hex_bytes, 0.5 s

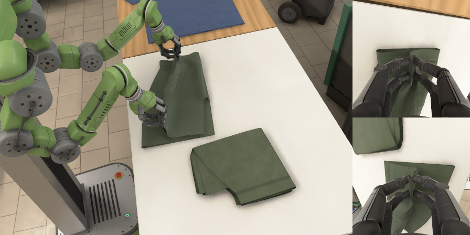R -182 949 828, 39 92 6, -91 40 -15, 0, tips 18 -7 144, 18 8 143, -18 9 144, -18 -8 143. L -138 993 1253, 30 95 4, 94 -31 16, 1, tips 19 9 145, 18 -8 143, -18 -8 143, -18 9 144. Base. Camera 1064, -10 75 65, 99 13 0

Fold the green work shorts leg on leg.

8038CF8C07BB7F4807FFF8008008008008008008008008008008008007FE79B86C800800800FFF800800800800800800800800800800800800800800800
